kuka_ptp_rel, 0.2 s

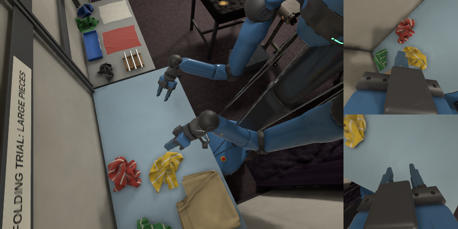R joints 23 -7 116 27 -87 -54, 472 -271 983, 49 29 -82, 56 -83 4, 47. L joints -28 6 125 -20 -88 -31, 542 60 1131, 73 0 -69, -53 -63 -57, 0. Torso joints 797. Base. Camera 556 224 1826, -10 -39 -91, -94 34 -4

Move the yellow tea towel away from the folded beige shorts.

R: PTP_REL {A1 -0.06, A2 0.06, A3 -0.08, A4 -0.04, A5 0.02, A6 0.05}
L: PTP_REL {A1 0.85, A2 -0.03, A3 -0.18, A4 0.95, A5 -0.69, A6 0.86}
L: GRIP(12.0)
